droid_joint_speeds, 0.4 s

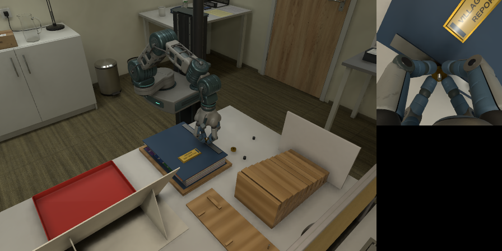R joints -17 -71 39 78 0 63 -168, 230 511 841, 0 -1 -100, -23 -97 1, 18, tips 0 -19 156, 19 0 157, 0 19 157, -18 0 157. Torso joints 506. Base. Camera 929 1134 1597, -55 -59 -59, -72 69 -1

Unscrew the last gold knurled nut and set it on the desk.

[0.00, 0.01, 0.02, 0.00, -0.01, -0.01, -0.01, 0.82, 0.000, -0.047, 0.017, 0.066, 0.000, 0.029, 0.000, 0.070, 0.032, -0.072, 0.000, 0.032, 0.000, 0.000, 0.000, 0.000]
